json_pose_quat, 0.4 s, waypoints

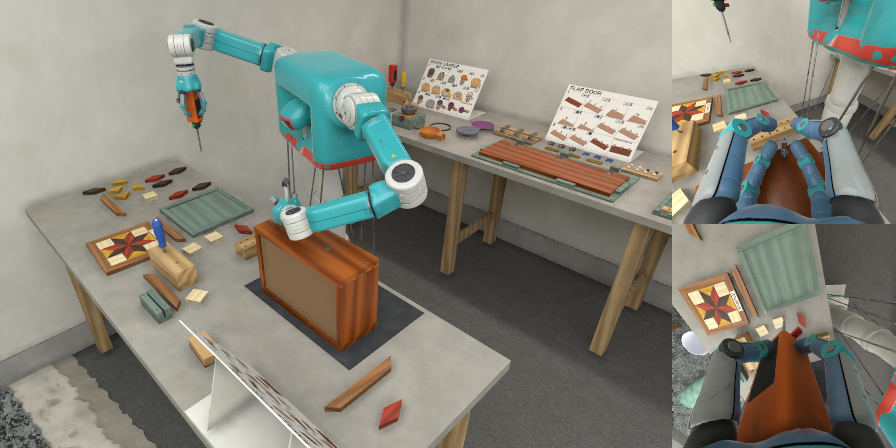R 420 -170 449, -1 0 -100, -68 73 1, 35, tips 0 -23 122, 24 0 122, 0 25 123, -24 0 122. L 283 277 276, -14 -95 -26, -74 -8 67, 26, tips 0 20 123, 20 0 123, 0 -20 123, -20 0 123. Base. Camera 670 1459 967, -37 -77 -52, -90 44 -2
{"right": {"position": [0.420, -0.170, 0.449], "rotation": [0.006, 0.367, -0.930, -0.003], "gripper": 0.035, "thumb": [0.000, -0.023, 0.122], "index": [0.024, 0.000, 0.122], "middle": [0.000, 0.025, 0.123], "ring": [-0.024, 0.000, 0.122]}, "left": {"position": [0.283, 0.277, 0.276], "rotation": [0.574, 0.707, -0.363, 0.196], "gripper": 0.026, "thumb": [0.000, 0.020, 0.123], "index": [0.020, 0.000, 0.123], "middle": [0.000, -0.020, 0.123], "ring": [-0.020, 0.000, 0.123]}, "base": [0.000, 0.000, 0.000]}

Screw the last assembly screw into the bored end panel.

{"right": {"position": [0.419, -0.169, 0.451], "gripper": 0.020, "thumb": [0.000, 0.009, 0.098], "index": [-0.020, -0.001, 0.084], "middle": [0.000, -0.021, 0.084], "ring": [0.021, -0.001, 0.083]}, "left": {"position": [0.288, 0.307, 0.303], "gripper": 0.027, "thumb": [0.000, 0.020, 0.124], "ring": [-0.020, 0.000, 0.124]}, "base": [0.000, 0.000, 0.001]}
